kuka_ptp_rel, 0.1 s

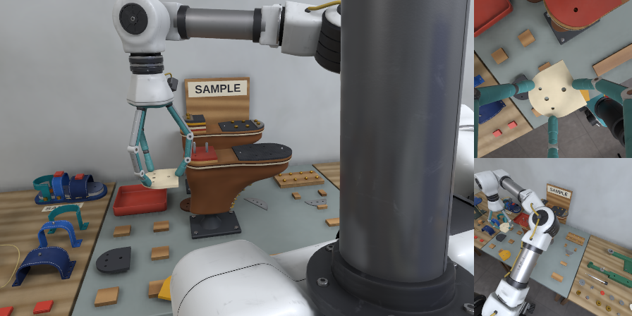R joints 130 13 -100 79 -62 93 44, 536 80 218, 0 0 -100, -94 -35 0, 63, tips 0 -37 199, 33 19 199, -33 19 199. Torso joints 212. Base. Camera -55 122 485, 87 -32 -38, -34 -94 0

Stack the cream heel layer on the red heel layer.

PTP_REL {A1 0.62, A2 0.88, A3 0.11, A4 -2.26, A5 0.01, A6 1.90, A7 -2.66}
GRIP(47.9)
